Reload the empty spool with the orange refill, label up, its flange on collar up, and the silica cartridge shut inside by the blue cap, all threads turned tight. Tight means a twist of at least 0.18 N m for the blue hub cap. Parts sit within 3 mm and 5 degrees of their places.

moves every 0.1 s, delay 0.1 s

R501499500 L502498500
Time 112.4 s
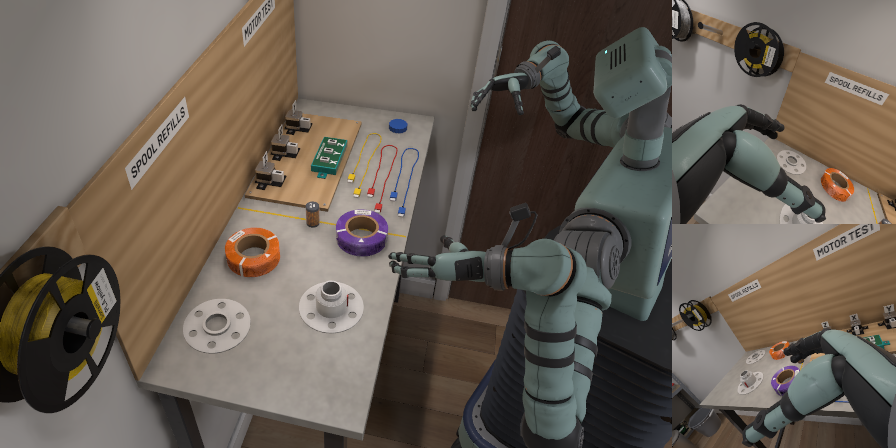C543 R590678534474533409404500528080t513490603i518589604m503590605e662724590 L532667412454541578587504549081t513510603i518411604m503411605e584719362

R502495499e510487506 L502495499e521488489
R503486498501500501500e526464513 L503487499e553465474
R505478498e533449512 L505479498501500501500e566444470
R505477500e531448507 L505476498e561436476
R502482501e525455504 L502480500500500501500e548437483
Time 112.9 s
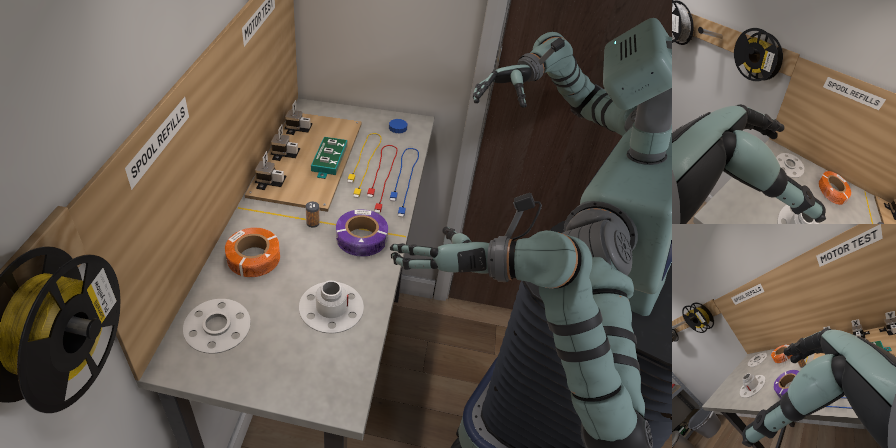C543 R591670533473534410404499528080t513490603i518589604m503590605e674704595 L533659411454541579587504549081t513510603i518411604m503411605e608697351

R498489503499500499500e518466503 L498489502499500500500e537446490
R496498503e511480503 Le525464496
L498500502
hold
hold
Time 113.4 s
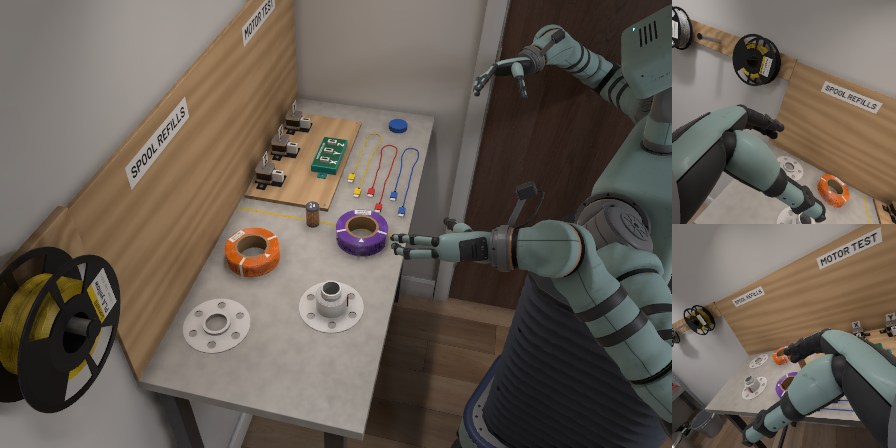C543 R589668535474533409404500528080t513490603i518589604m503590605e679695596 L531658412454542578587505549081t513510603i518411604m503411605e619681348

hold
B501502502
L502498499 B504509512
B509521527
B513534543
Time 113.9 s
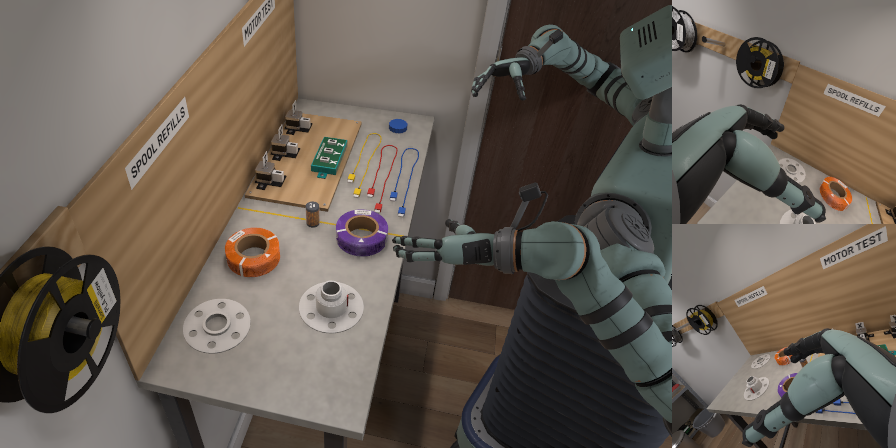C543 R585668531477533408403499524080t513490603i518589604m503590605e669695594 L532656406450541576585506553081t513510603i518411604m503411605e620681344

B517544555
B519551564
B520554568
B520554568
B519551565
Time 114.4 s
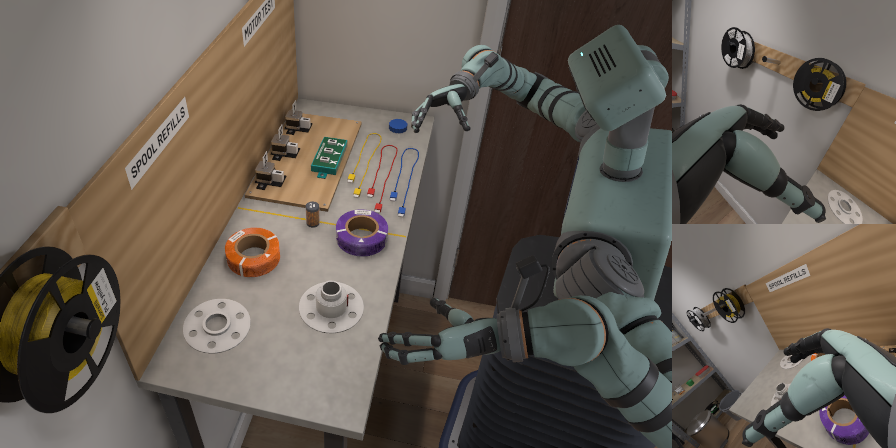C543 R545668492500534406400500500080t513490603i518589604m503590605e615695577 L523658359434541563570504571081t513510603i518411604m503411605e626682322

B517545557
B514536546
B510525531
B505512515
hold
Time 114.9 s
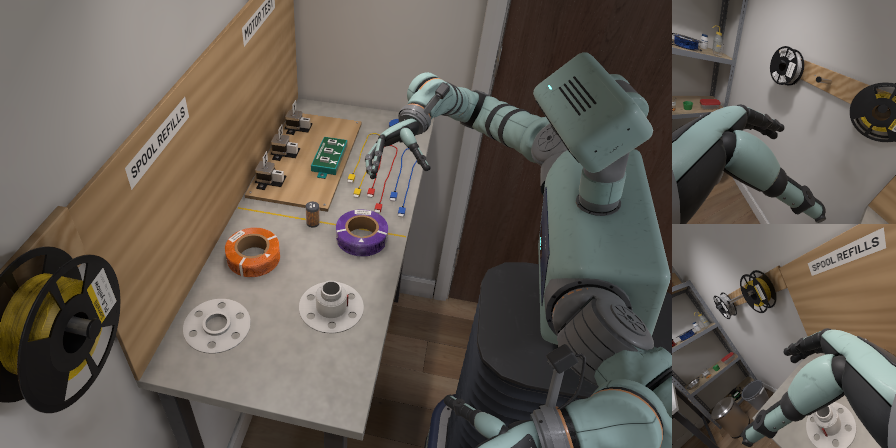C543 R527668464514534407401500485080t513490603i518589604m503590605e584695559 L525658329425541552559504581081t513510603i518411604m503411605e633681309

hold
hold
hold
hold
hold
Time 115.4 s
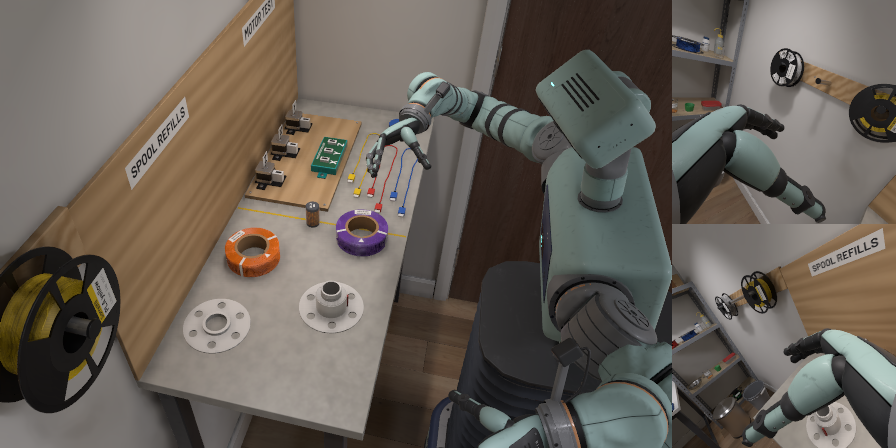C543 R528668466514533407401500486080t513490603i518589604m503590605e583695559 L526657330425541552559505581081t513510603i518411604m503411605e632681309

hold
hold
hold
hold
R500498499499500499500
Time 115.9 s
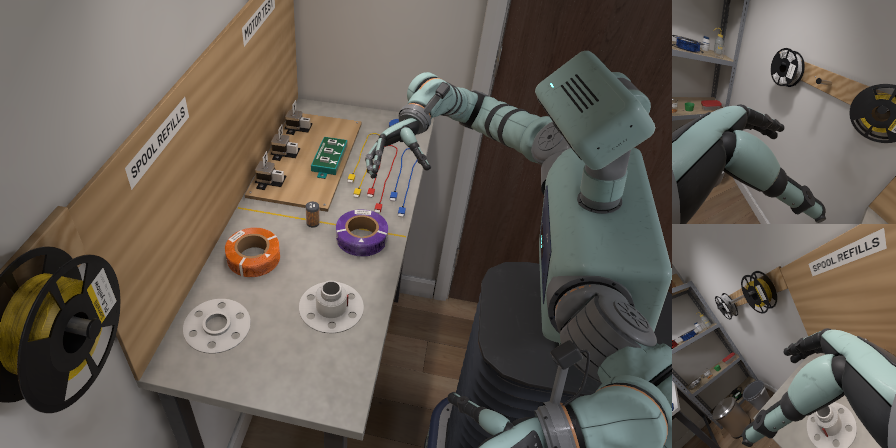C543 R528668466514534407401500486080t513490603i518589604m503590605e584695559 L526657331425541552559505581081t513510603i518411604m503411605e632681309

R500496498497500497500
R501492498493500495500e499501499
R500488497487500491500e498501498
R498483496482500486500e496503497
R496479496478500482500e494504496
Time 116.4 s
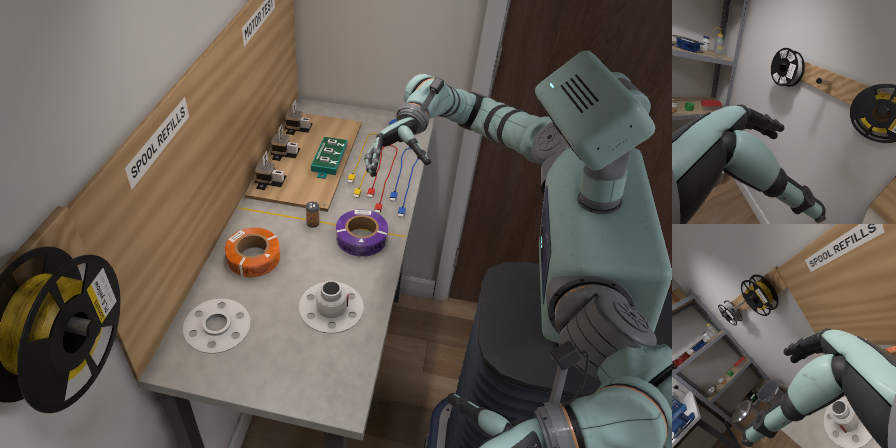C543 R527663464517513402402512484080t513490603i518589604m503590605e582696558 L526657330425541552559505581081t513510603i518411604m503411605e632681309

R493476497474499477500e493505495
R490473500469498473500e493506494
R487470503465497469500e492507494
R483469507462496464500e491507493
R477471512459494460500e490508491
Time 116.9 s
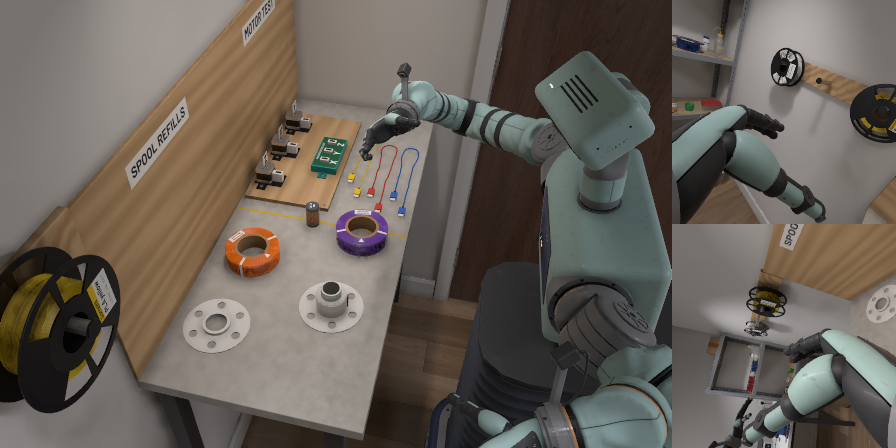C543 R520646465510448415421547462080t513490603i518589604m503590605e578698555 L526657330425541552559505581081t513510603i518411604m503411605e632682309

R472473516456491457500e490508490
R466479520452489454500e489508490
R461486523450487452500
R457495525447484451500
R453505526444483450500
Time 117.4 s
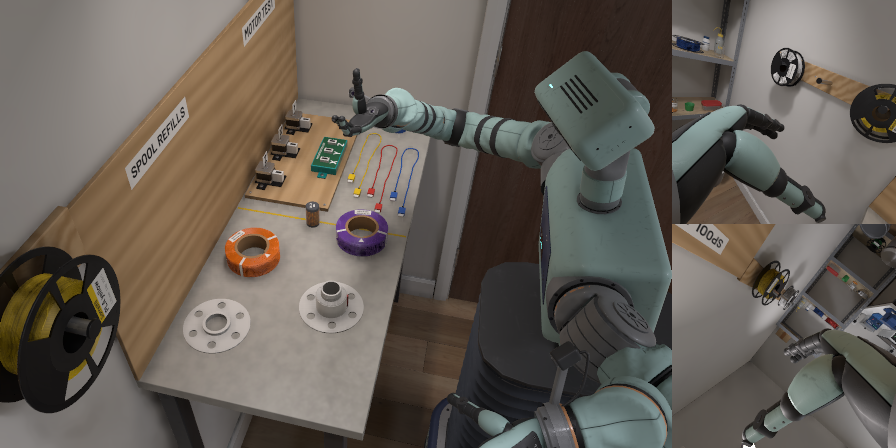C543 R498636478452414482479530407080t513490603i518589604m503590605e571703549 L526657330425541552559505581081t513510603i518411604m503411605e632681309

R452516524442482451500e488507487
R453527520440482452500e488508486
R456535516438483454500e488506485
R459543510437485456500e489505485
R465548505437488458500e489505485
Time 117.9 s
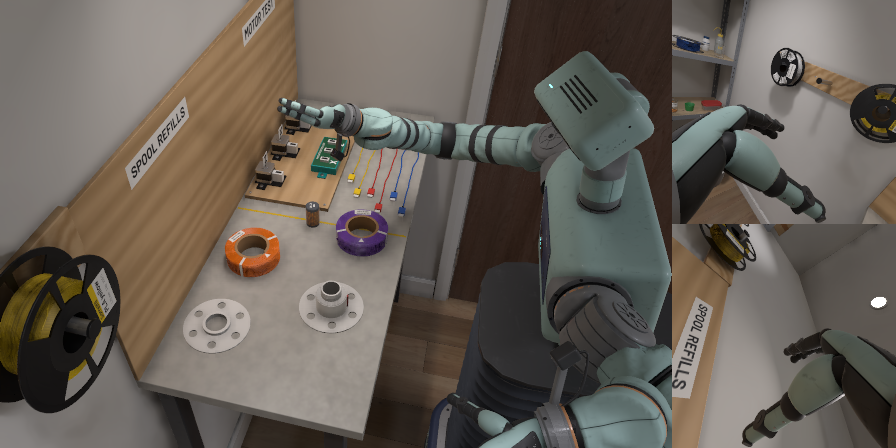C543 R470655489402493517493430429080t513490603i518589604m503590605e565706541 L526657330425541552559505581081t513510603i518411604m503411605e632681309

R470551502438493460500e489504485
R475552500440498463500e489502486
R480551499443503466500e489501487
R485549501447508468500e490499488
R490546504452513470500e491497490
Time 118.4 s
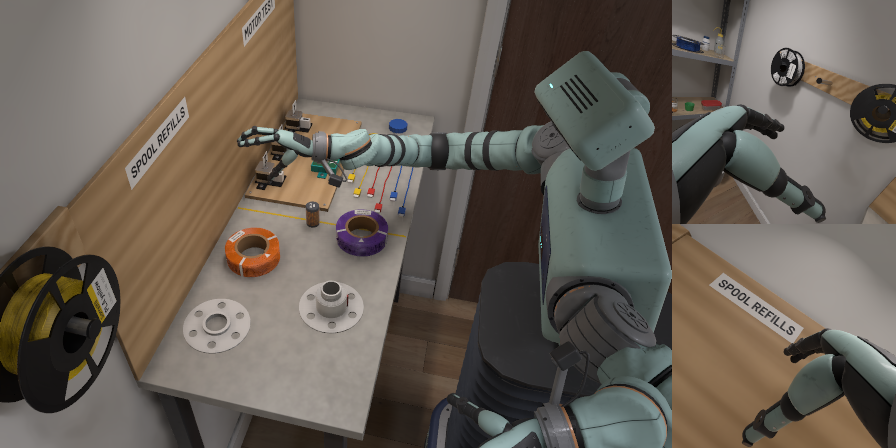C543 R457686488421559481438425524080t513490603i518589604m503590605e559708533 L526657330425541552559505581081t513510603i518411604m503411605e632682309

R494542507458517473500e491495492
R498538511463519476500e492494493
R500532513469521478500e493492495
R503526515475521481500e492491495
R505522515480520484500e494493497
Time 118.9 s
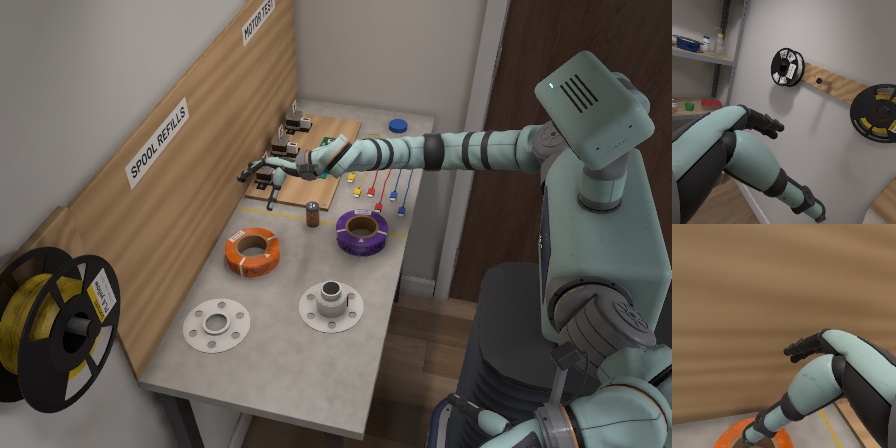C543 R455707493439570462438490578080t513490603i518589604m503590605e555705530 L526657330425541552559505581081t513510603i518411604m503411605e632682309

R505517514484519487500e494492497
R505513513488517489500e495493497
R505508511492513492500e496494498
R505505508494509494500e497495498
R503503506497506496500e498497499
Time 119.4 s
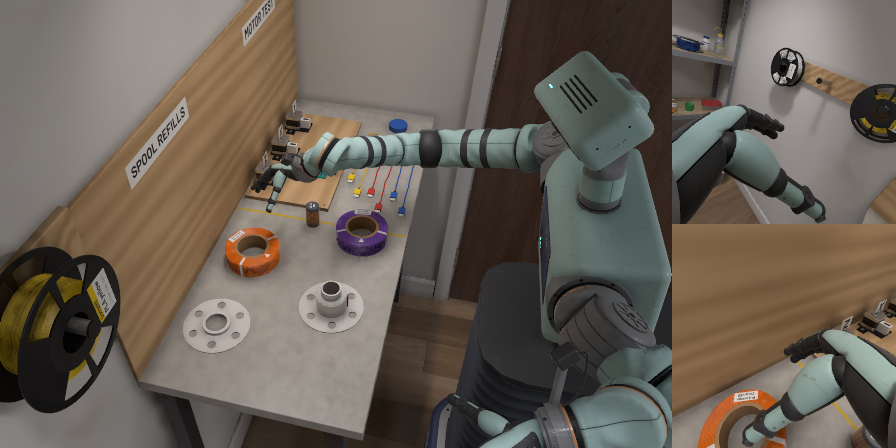C543 R458714499442572463463518591080t513490603i518589604m503590605e554702529 L526657330425541552559505581081t513510603i518411604m503411605e632682309

R502500503499503498500
hold
hold
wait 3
R502497501
hold
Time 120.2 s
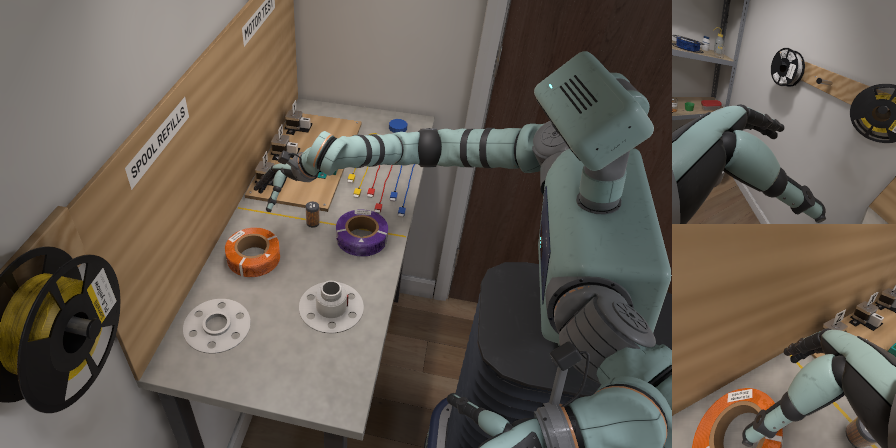C543 R458715500443573464466519592080t513490603i518589604m503590605e553701529 L526657330425541552559505581081t513510603i518411604m503411605e632682309

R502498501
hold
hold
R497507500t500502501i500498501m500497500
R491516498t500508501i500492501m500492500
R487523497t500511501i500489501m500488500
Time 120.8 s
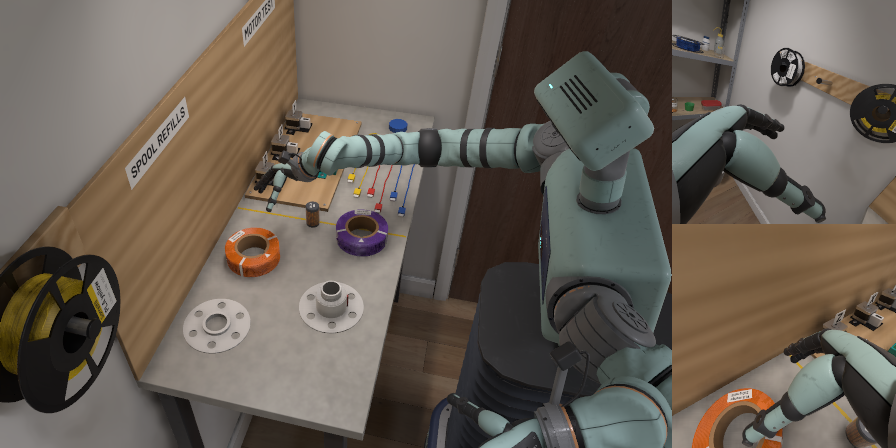C543 R457717500443573464466519592080t513491604i518588605m503588605e553702528 L526657330425541552559505581081t513510603i518411604m503411605e632682309

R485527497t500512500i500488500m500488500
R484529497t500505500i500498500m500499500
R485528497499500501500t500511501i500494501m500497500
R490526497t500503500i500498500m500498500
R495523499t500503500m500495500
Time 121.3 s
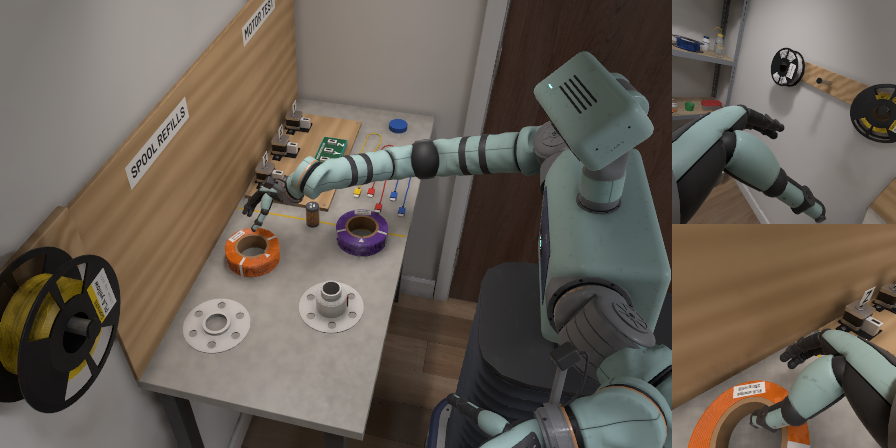C543 R448733497442573463466520592059t513505605i518576606m503578605e550705520 L526657330425541552559505581081t513510603i518411604m503411605e632682309

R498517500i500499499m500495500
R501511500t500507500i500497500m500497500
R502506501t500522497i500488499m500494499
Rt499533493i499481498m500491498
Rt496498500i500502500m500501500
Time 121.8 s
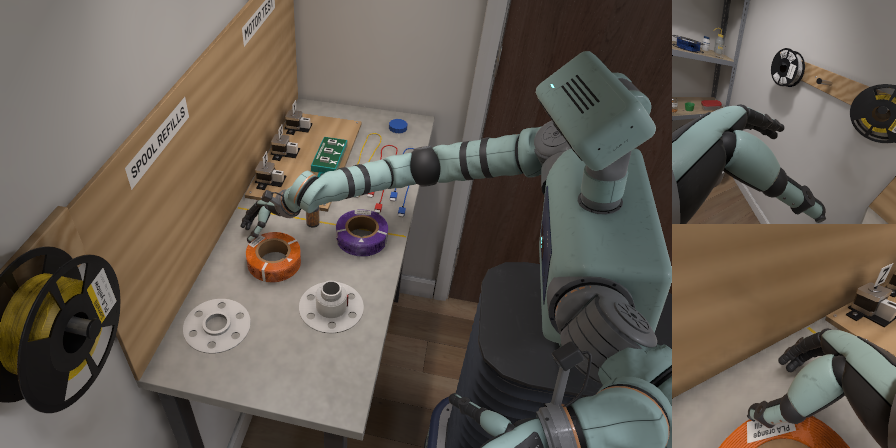C543 R447739497442572462466520592041t515515604i518567605m504571605e550707518 L526657330425541552559505581081t513510603i518411604m503411605e632682309

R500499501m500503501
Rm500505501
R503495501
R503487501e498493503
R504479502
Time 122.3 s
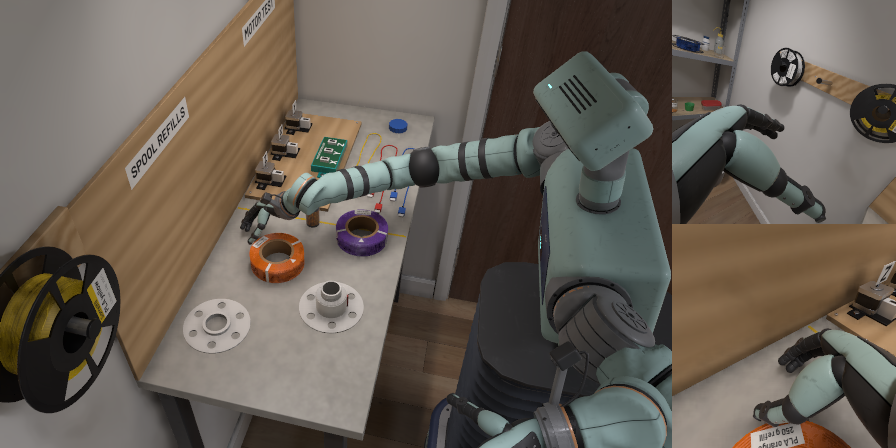C543 R447739497442573463466520592052t513507605i518572605m503572605e550706519 L526657330425541552559505581081t513510603i518411604m503411605e632682309

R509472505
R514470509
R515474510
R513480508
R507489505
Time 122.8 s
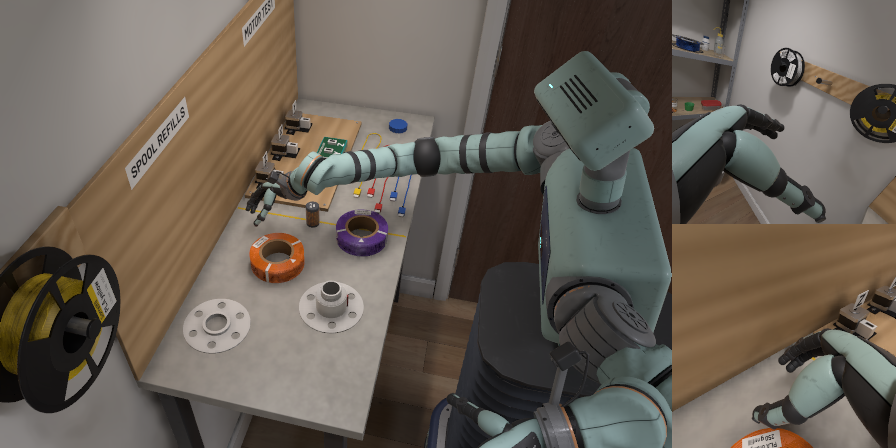C543 R452726501442573463466519592053t513506605i518572605m504572605e553704526 L526657330425541552559505581081t513510603i518411604m503411605e632682309

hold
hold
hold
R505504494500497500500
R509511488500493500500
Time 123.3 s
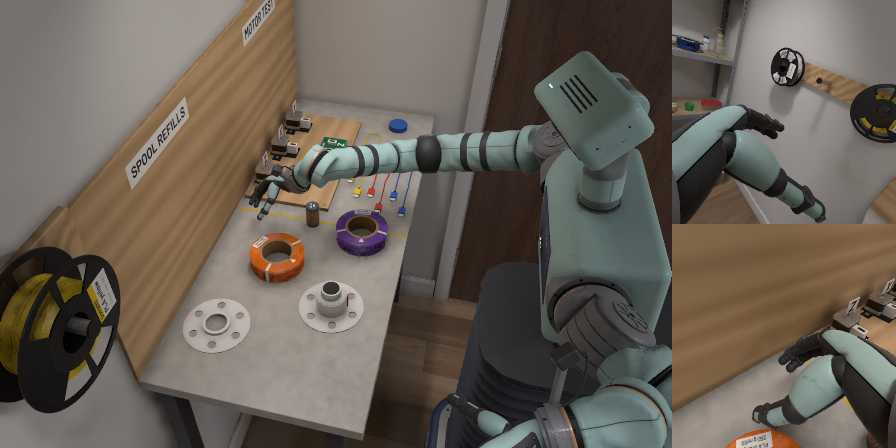C543 R453725501442573463465520592053t513506605i518572605m504572605e553705527 L526657330425541552559505581081t513510603i518411604m503411605e632682309

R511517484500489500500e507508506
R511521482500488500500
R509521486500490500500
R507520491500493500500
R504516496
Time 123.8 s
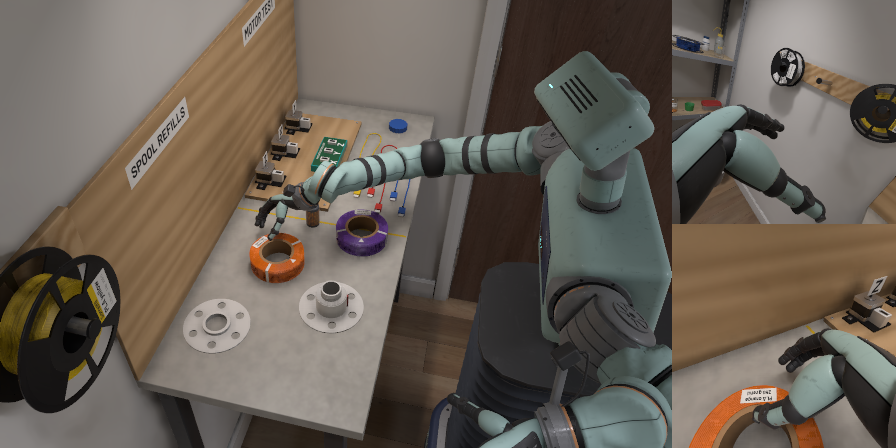C543 R458735492450573453449519584053t513506605i518572605m504572605e557710529 L526657330425541552559505581081t513510603i518411604m503411605e632682309

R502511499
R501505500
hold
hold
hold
